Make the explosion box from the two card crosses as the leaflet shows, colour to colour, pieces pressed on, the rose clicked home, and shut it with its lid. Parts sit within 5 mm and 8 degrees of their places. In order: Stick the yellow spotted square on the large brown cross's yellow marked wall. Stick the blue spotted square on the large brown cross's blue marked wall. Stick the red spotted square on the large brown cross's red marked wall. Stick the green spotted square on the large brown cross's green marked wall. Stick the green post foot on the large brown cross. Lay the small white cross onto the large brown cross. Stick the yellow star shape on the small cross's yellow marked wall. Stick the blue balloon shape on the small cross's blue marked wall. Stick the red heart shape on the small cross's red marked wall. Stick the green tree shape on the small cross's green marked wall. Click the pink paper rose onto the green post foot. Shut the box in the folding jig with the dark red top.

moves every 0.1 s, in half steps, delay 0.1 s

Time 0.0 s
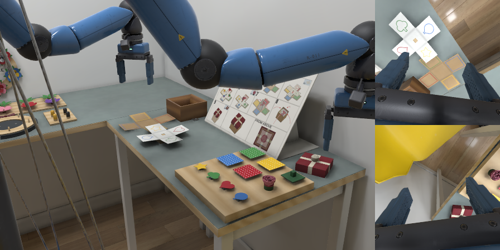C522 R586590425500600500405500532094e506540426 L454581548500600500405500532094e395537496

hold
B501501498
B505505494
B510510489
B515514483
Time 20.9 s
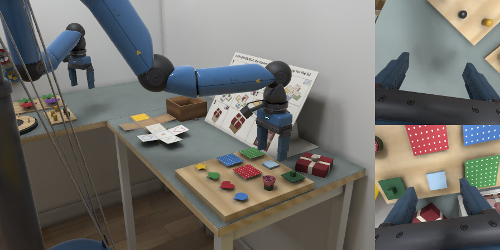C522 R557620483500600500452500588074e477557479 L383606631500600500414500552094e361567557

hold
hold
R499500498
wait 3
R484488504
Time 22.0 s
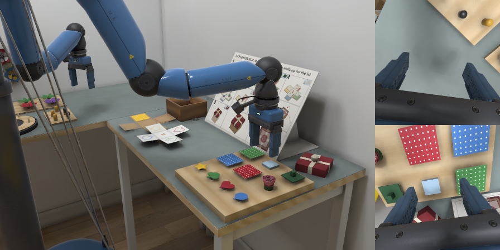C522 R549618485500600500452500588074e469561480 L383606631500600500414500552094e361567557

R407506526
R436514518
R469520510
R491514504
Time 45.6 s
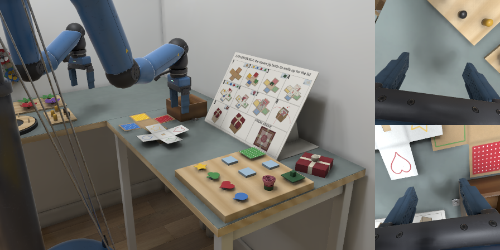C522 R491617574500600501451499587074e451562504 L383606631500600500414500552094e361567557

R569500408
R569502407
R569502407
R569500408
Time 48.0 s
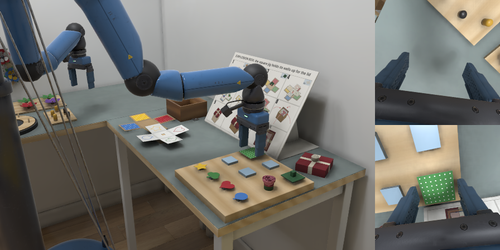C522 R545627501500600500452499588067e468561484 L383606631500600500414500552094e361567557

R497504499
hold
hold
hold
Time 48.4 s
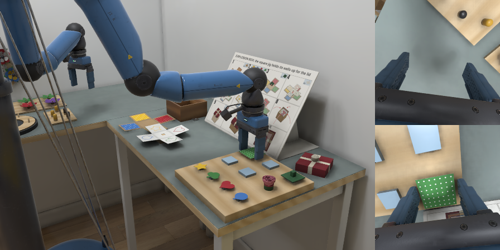C522 R545628501500600500452500588067e468561484 L383606631500600500414500552094e361567557

hold
R500500500500500500497
R500500500500500500496
hold
R500498500
R500498500500500500497
hold
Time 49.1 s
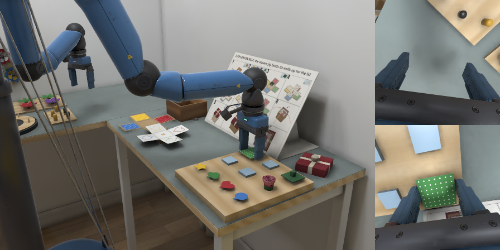C522 R545628501500600500452500588063e468561484 L383606631500600500414500552094e361567557

R500500500500500500497
hold
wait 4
R499474503
R492450507500504500500
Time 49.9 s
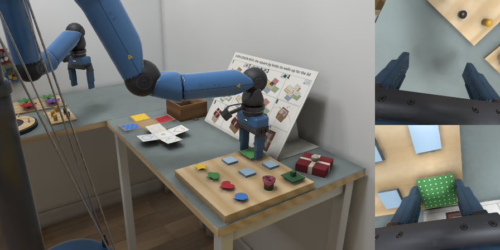C522 R545628501500600500452500588059e468561484 L383606631500600500414500552094e361567557

R466446533500520500500
R437458559500538500500
R420476574498544501500
R413492579501546502500
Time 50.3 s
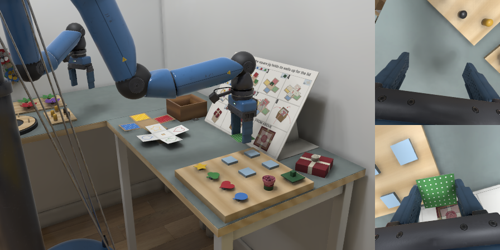C522 R536617510501600500470500595059e462563485 L383606631500600500414500552094e361567557

R411500580501546502500
R412502582501546502500
R412502582501546502500
R412500582501546502500
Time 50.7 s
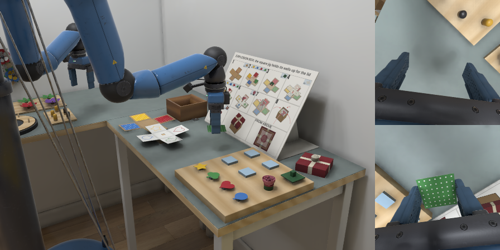C522 R517617528500600500505500600059e450566486 L383606631500600500414500552094e361567557

R412500582502544499500
R412502582502546499500
R411502580501546502500
R412500582501546502500
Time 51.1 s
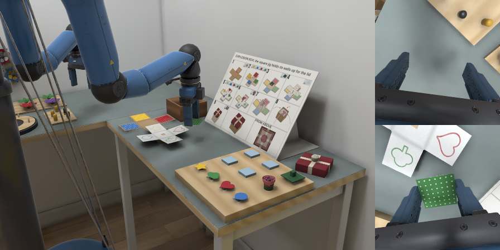C522 R498617546501600500538500592059e444566487 L383606631500600500414500552094e361567557

R414500581503546501500
R414500581503546501500
R412500582501546502500
R412500582501544502500
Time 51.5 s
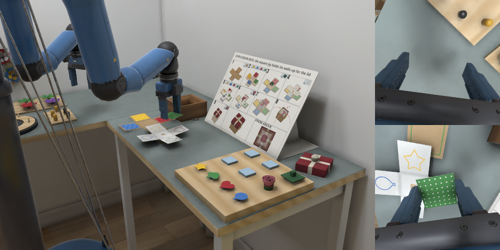C522 R479617563501600500567500574059e443566491 L383606631500600500414500552094e361567557

R418510575501542502500
R430520564501538502500
R458530540503524501500
R482534515
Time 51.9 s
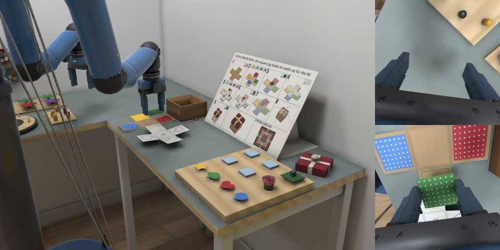C522 R463620579500600500586500551059e442564501 L383606632500600500414500552094e361567557

R494524502500502500500
hold
hold
hold
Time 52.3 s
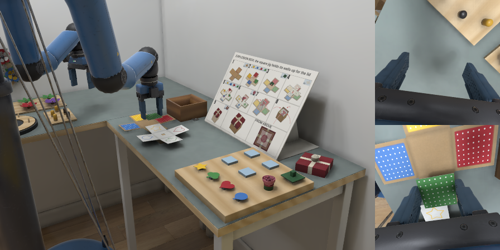C522 R462624579500600500587500549059e441564502 L383606631500600500414500552094e361567557

R500514500
R501528497
R502534495501502502500
R503534492
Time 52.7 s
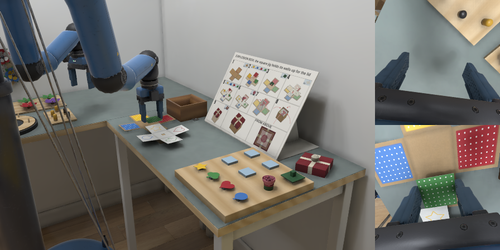C522 R462628579500600500587500549059e441564502 L383606631500600500414500552094e361567557

R510526481
R513514473
R510510481
R505512492
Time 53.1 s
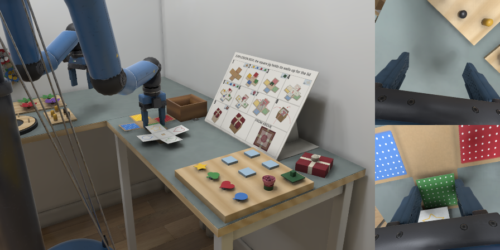C522 R464633575499600500587500549059e442564499 L383606631500600500414500552094e361567557

R503508497499500498500
hold
hold
hold
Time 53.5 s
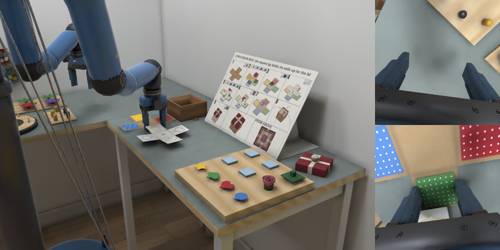C522 R464635574500600500587500549059e441564499 L383606631500600500414500552094e361567557

R499498498500500500506
hold
R500500500
hold
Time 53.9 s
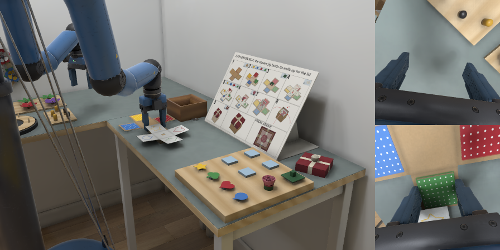C522 R464635574500600500587500549063e441565499 L383606631500600500414500552094e361567557

hold
hold
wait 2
R500496500
R500486500
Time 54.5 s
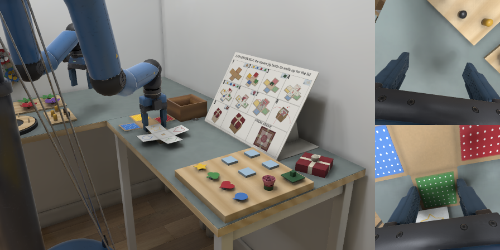C522 R464635574500600500587500549065e441564499 L383606631500600500414500552094e361567557

R499482498
R499488498
R499494503
R497500508
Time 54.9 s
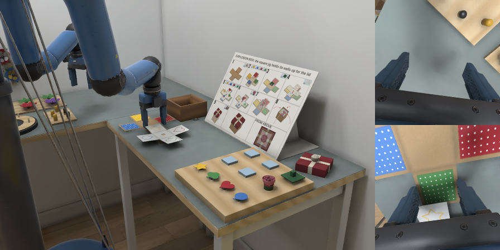C522 R464632574500600500587500549065e441565498 L383606631500600500414500552094e361567557

R497502508
R497500503
hold
hold
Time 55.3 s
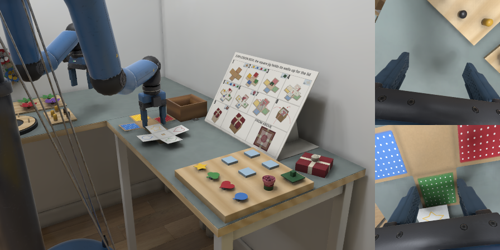C522 R464632576500600500587500549065e441564499 L383606631500600500414500552094e361567557

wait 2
R500500500500500500460
R500500500500500500460
R500500500500500500460
hold
R500500500500500500468
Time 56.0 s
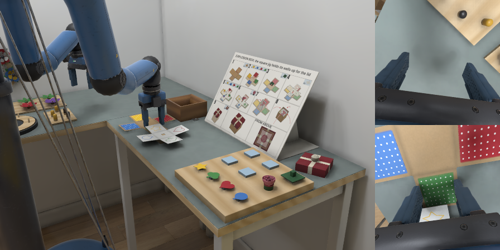C522 R464632575500600500587500549056e441564499 L383606631500600500414500552094e361567557

hold
hold
hold
R500502500
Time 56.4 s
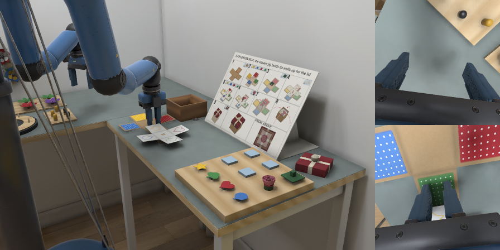C522 R464632576500600500587500549024e441564499 L383606631500600500414500552094e361567557

R500510500
R500516500
R500516500
R500504500
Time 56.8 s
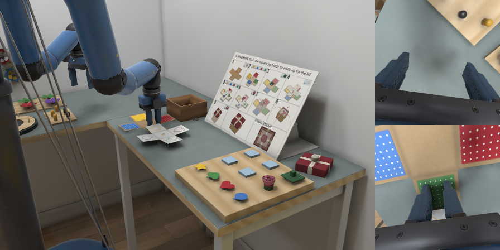C522 R464634576500600500587500549024e442564500 L383606631500600500414500552094e361567557

R500482500
R500470500
R500480500
hold
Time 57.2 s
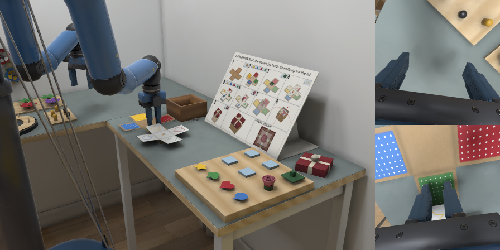C522 R464631576500600500587500549024e441564499 L383606631500600500414500552094e361567557

R499500498
hold
R500490500500500500516
R500466500
R511446489
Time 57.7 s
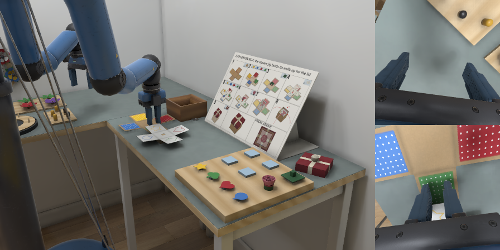C522 R464630576500600500587500549024e441564499 L383606631500600500414500552094e361567557

R533438464
R554448440
R569474424
R578494418
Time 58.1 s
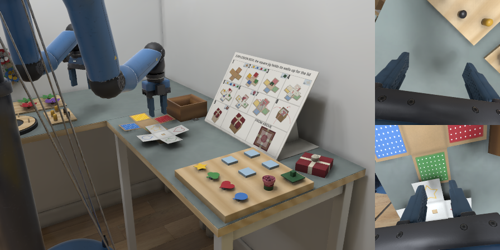C522 R470618568500600500587500549040e441566494 L383606632500600500414500552094e361567557

R579500416
R578500414
R580500413
R581500415
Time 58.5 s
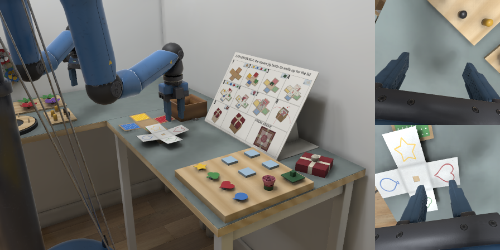C522 R485617552500600500587500549040e441567485 L383606631500600500414500552094e361567557

R581500415
R580500413
R580500413
R581500415
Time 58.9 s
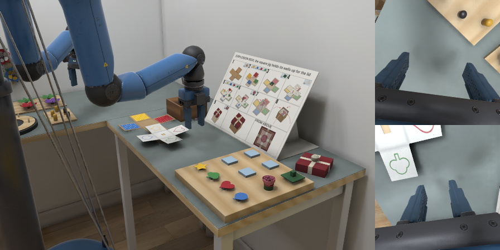C522 R505617531500600501587500549040e442567482 L383606631500600500414500552094e361567557

R581500415499502498500
R581500415
R580500413
R582500412
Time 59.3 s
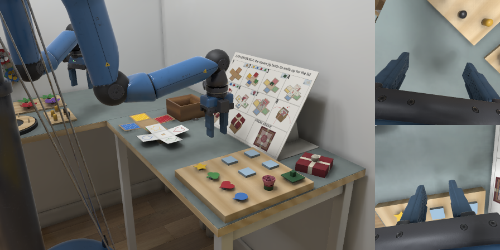C522 R520617515500600501588500548040e448566482 L383606631500600500414500552094e361567557

R582500412
R581500415
R581500415
R581498415
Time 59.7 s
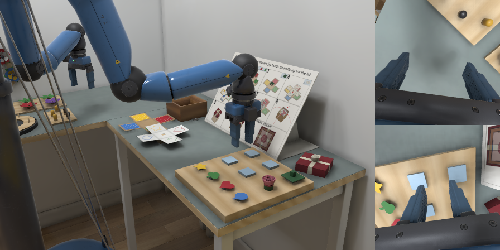C522 R539617494500600501588500548040e461564481 L383606631500600500414500552094e361567557

R580498413
R579498416
R575498422
R564500432
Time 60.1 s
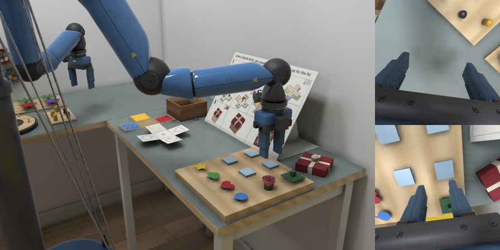C522 R557617475500600501588500548040e477557476 L383606631500600500414500552094e361567557

R545500450
R527500470
R512500487
R503498497
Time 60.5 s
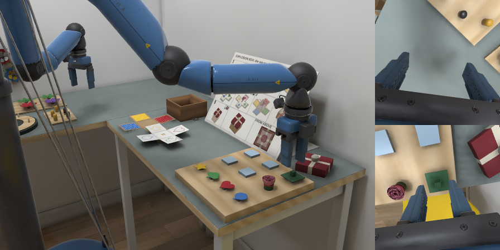C522 R567618464500600501588500548040e488550472 L383606631500600500414500552094e361567557

hold
hold
R500522500500500500481
R500544500
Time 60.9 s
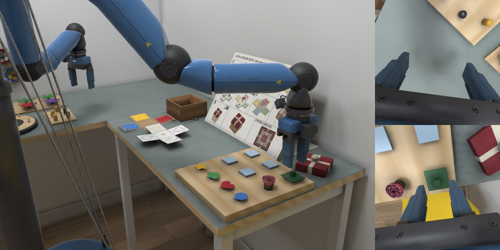C522 R568617463500600500588500548040e488550471 L383606631500600500414500552094e361567557

R500542500
R500530500
R500516500
hold
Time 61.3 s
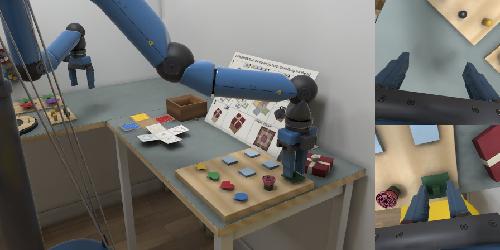C522 R568625463500600500588500548033e490548471 L383606631500600500414500552094e361567557

hold
hold
hold
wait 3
R497498499
